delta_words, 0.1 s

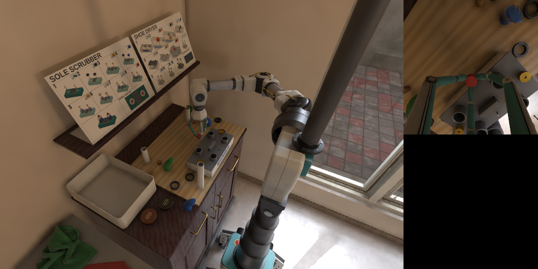R -16 918 940, 0 100 0, 97 0 -25, 23, tips 0 -17 198, 16 10 199, -16 10 199. Base. Camera 1019, 0 69 72, 100 0 0

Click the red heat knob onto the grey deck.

R right 45 up 29 near 43 ccw 17 close 15t500521492i471483486m528482487 B500500500
